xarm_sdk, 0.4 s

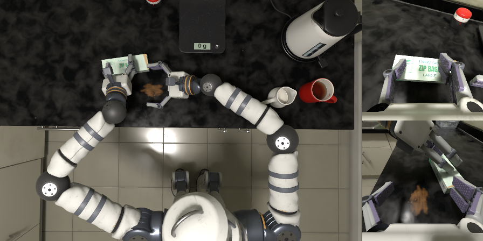R 521 210 53, 5 89 -46, 100 -5 0, 120. L 595 313 52, 76 8 -64, 21 -97 12, 75. Camera 385 110 959, 2 -2 -100, 1 -100 2
right.set_servo_cartesian([520.6, 209.7, 52.7, 179.5, -62.9, 87.6])
right.set_gripper_position(850)
left.set_servo_cartesian([595.3, 313.3, 51.6, 169.3, -49.4, 20.2])
left.set_gripper_position(533)

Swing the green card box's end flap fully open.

right.set_servo_cartesian([554.0, 213.2, 38.7, 179.8, -64.4, 85.9])
left.set_servo_cartesian([595.3, 313.5, 47.5, 169.3, -48.9, 20.2])
left.set_gripper_position(531)
